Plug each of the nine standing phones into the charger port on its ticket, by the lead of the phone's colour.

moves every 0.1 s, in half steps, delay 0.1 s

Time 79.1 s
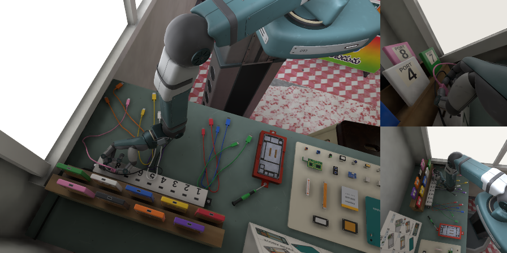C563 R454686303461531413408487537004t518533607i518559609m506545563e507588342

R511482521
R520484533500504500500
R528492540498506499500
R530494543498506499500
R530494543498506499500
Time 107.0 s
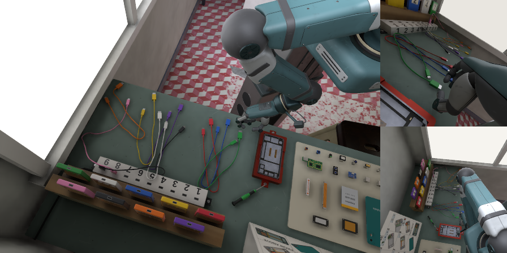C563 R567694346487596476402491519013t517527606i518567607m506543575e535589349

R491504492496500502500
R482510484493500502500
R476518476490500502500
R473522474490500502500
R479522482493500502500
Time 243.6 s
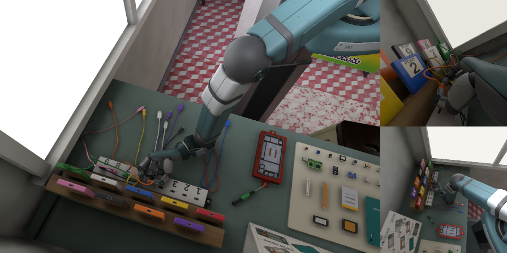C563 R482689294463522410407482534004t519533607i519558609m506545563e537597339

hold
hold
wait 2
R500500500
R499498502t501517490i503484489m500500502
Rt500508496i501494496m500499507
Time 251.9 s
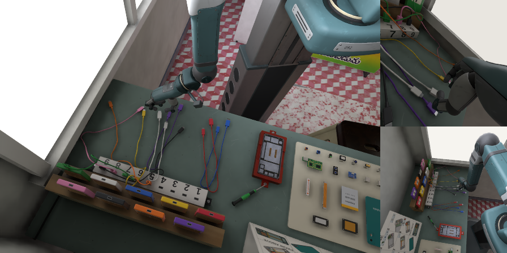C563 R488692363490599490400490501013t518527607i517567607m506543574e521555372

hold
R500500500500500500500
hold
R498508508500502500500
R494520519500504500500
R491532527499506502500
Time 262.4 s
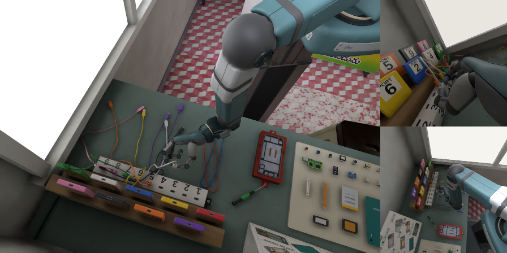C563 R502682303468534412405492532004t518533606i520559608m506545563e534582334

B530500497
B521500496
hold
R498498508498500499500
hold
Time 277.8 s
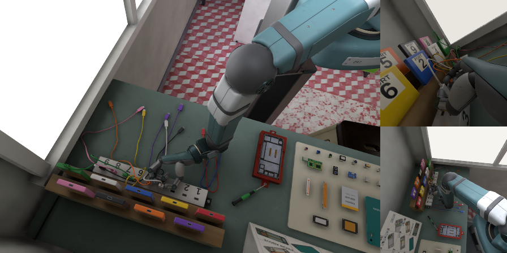C563 R491686291463523410407496537009t517530606i518565608m506543574e536590328

hold
R500496500499500497500t501500500
hold
Rt501505500i501495500
Rt500505500
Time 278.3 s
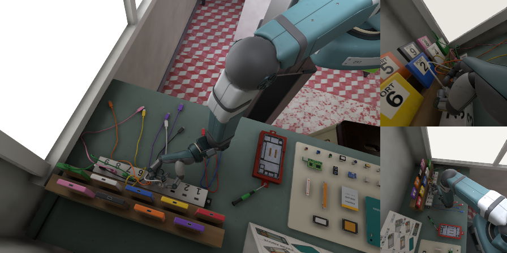C563 R491685291464523410407500537009t518530607i518564608m506543574e536587328

Ri501495500
Ri501495500
Rt500501500i500495500
Rt500497500i500495500
Ri500495500
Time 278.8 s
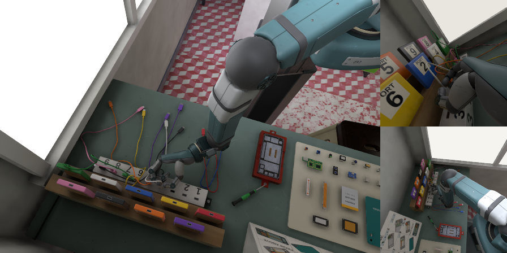C563 R491685291464523410407499537000t518535607i519556608m506543574e536587328

Rt500501499i500498499
Rt501508497i501495496m500500498
Rt501514494i502490493m500500497
Rt502515492i503487492m500500497
Rm500500497
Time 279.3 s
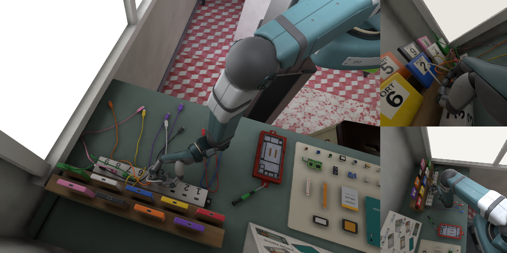C563 R491685291464523410407499537000t518538605i520552607m506543572e536587328

R500502500t501511495i502490494m500500497
R498502499t501508496i502492495m500500497
R497504498t500506498i501494497m500500497
R497506498t500503499i501496498m500501498
R497510501i501497499m500501500
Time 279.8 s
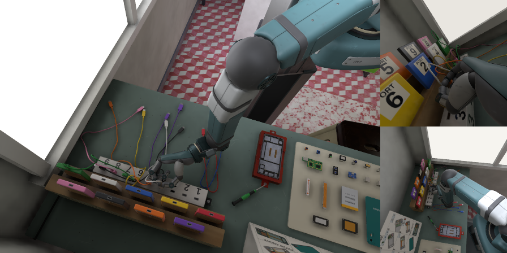C563 R490685291463523410407499537000t518538606i519552608m506544567e536588328

R499514502m500500502
R502518501m500500503
R502520501i500496497
R502518501t499504498i500495497
R502516501
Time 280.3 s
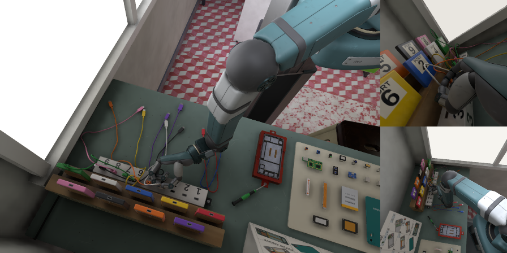C563 R490687291463522410407499537000t519538606i519553608m506544569e536590328

R502514501t499506498i501494497m500500499
R503514502i501493496
hold
Rt499507496i502492495m500500499
hold
R503510502t499507497i501493496
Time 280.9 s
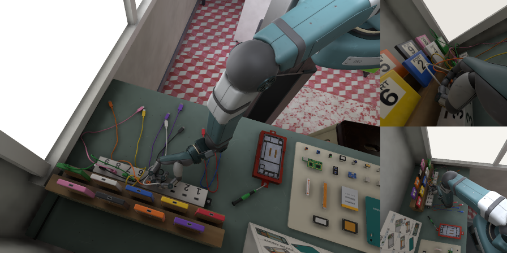C563 R490687291463523410407499538000t521538606i522552608m506544568e536591328

R502498501t497502499i498498498m500500502
R503496499t497497500i498505499m500500505
R502498501t498495501i499508500m500500506
Rt498494501i499508500
Rt498495501i498505500
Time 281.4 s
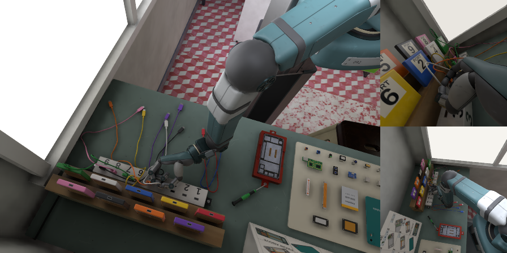C563 R490687291463523410407500537001t519535606i519558608m506544573e536589328

Rt499498500i499501500
Rt500501500
Rt500501500
R505498512500502500500
R514492536503504499500
R527486557512506500500
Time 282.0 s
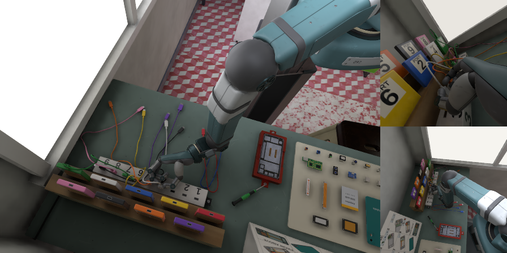C563 R491686295462524411408499539005t517533606i518561608m507544574e535588329

R538486567525504500500
R540486567532502500500
R542486560535500499500
R542488556537498500500t500494501i499506500
R541490553538496498500
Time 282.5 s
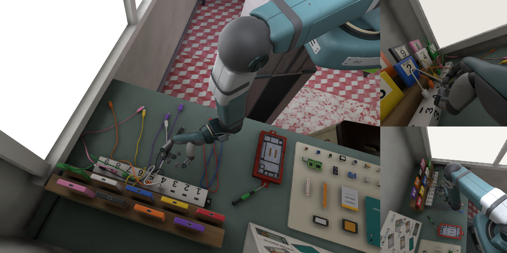C563 R501683311460546420409489540005t517533606i518561608m507544574e530578335

R540492551536496497500t500495500
R539492550534496496500
R540496551535496495500t500500499
R540500551535494495500
R539504552535494495500
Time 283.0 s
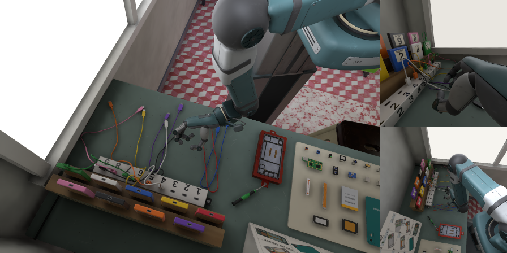C563 R512683326465571439407480531013t517527606i517567608m507544574e527571341

R541506553534494492500
R541510553534492492500
R541512553534492492500
R542516556534492489500
R542518556533492487500
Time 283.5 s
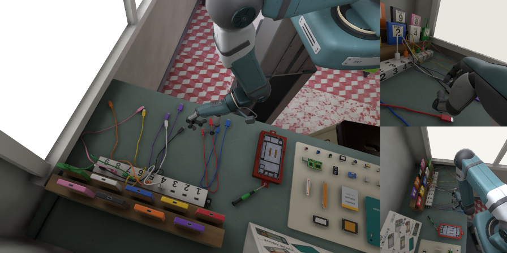C563 R525686343475590465403479516013t517528606i517567608m507544574e524568350

R542520556533490487500
R543522559533490487500
R538520554529492486500
R531516543521494487500
R519510527514496492500
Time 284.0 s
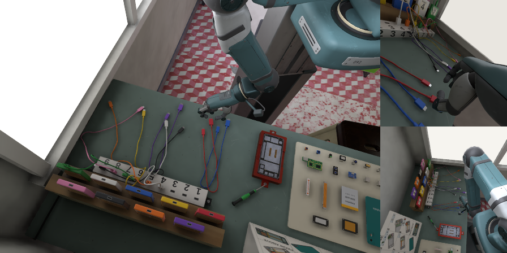C563 R535691356487598488401488504013t517528606i517567608m507544574e522569361

R509504512
hold
hold
hold
R493514489501494498500
R488530477503488499500
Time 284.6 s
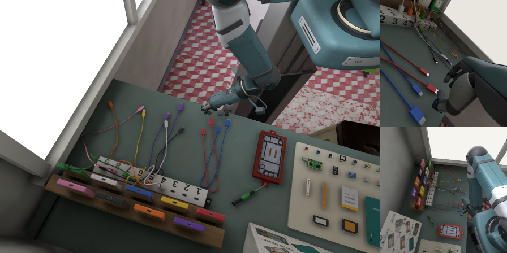C563 R536693358490599492400490501013t517528606i517567608m507544574e522570362

R491538476503488499500
R493538480502492501500
R497528489500496500500
R500518496
R500510500
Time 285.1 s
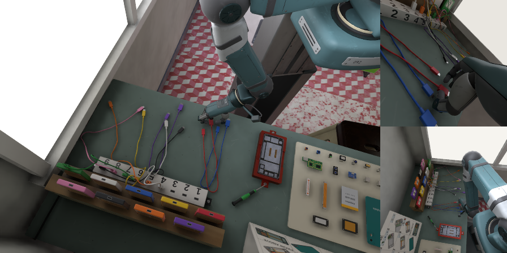C563 R535701354491599492401491494013t517528606i517567608m507544574e523576357

R500508500
hold
Rt500499501
Rt500504501i500495500
hold
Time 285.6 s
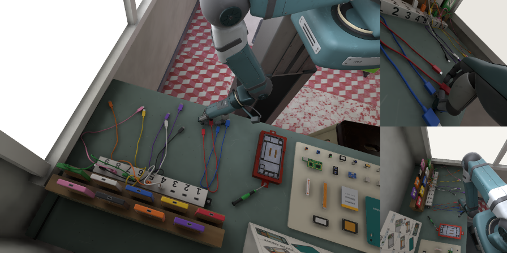C563 R535702354491599492401491494011t517529605i517566608m507544574e523577357

Ri500495500
Ri501495500
Rt500501501i500495500
Rt500498501i500497500
Rt500499500i500499498m500500499
Rm500500497
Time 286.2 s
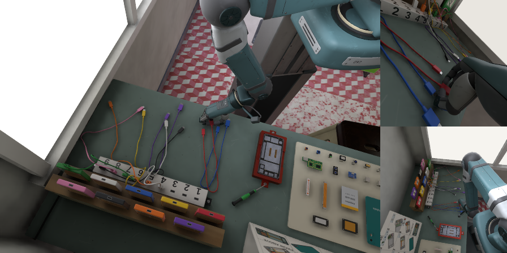C563 R535702354491599492401491494005t517532605i518560609m507544574e523577357

Rt500501501i500497499
Rm500500497
Ri500498500m500500497
Rt500501500
hold
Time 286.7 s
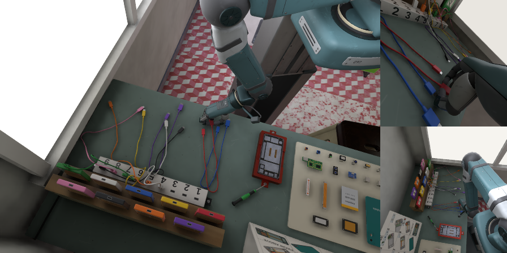C563 R535702354491599492401491494004t517533606i518560608m507544569e523577357

R504502500m500500499
R512502502
R514502503506494501500
R511504501515482502500
R504504500521474503500
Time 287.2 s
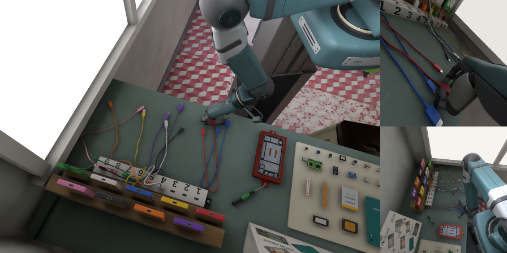C563 R537702355491599495401490491004t518533605i518560608m507544568e523578357

R501504498523470504500
R501504498524470507500
R500504500524470507500
R500504500523472508500
R501504498522472510500
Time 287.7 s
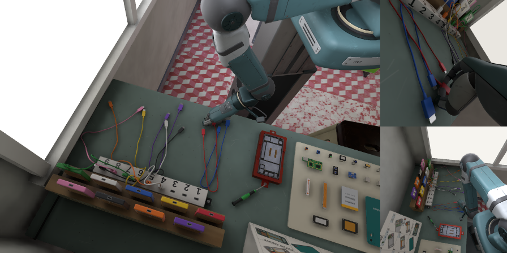C563 R537702355485598513408491463004t518533605i518560608m507544568e524578354

R501504498524472511500
R502506501524472511500
R502506501524472514500
R501506498523472516500
R501506498522474517500
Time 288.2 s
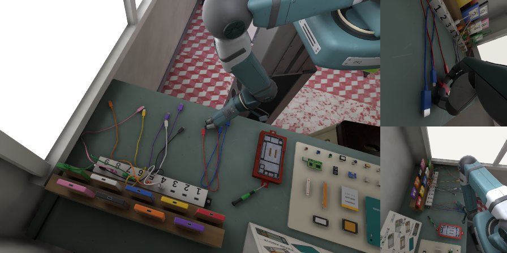C563 R536702356467590528423491437004t518534605i518561608m507544568e525581351

R502506501521474519500
R500506500519480515500
R500506500509490508500
hold
hold
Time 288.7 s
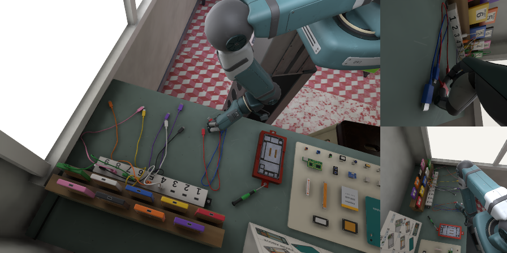C563 R536701356454583533433492426004t517533605i518561608m507544568e526586350

hold
Rt501501500i501494498
Rt501504499i502491497m500500498
Rt501506498i502490496m500500497
Rm500500497
Rm500500497
Rm500501498
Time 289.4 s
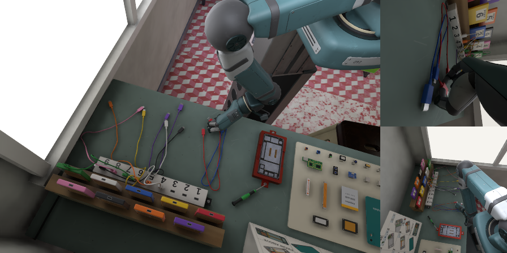C563 R536701356454583533433492426003t517534605i518560608m507544564e526586350

R500502500
R497480501500500500500
R490452501497504501500
R461438501490512501500
R432442503482522499500
R416452503478526499500
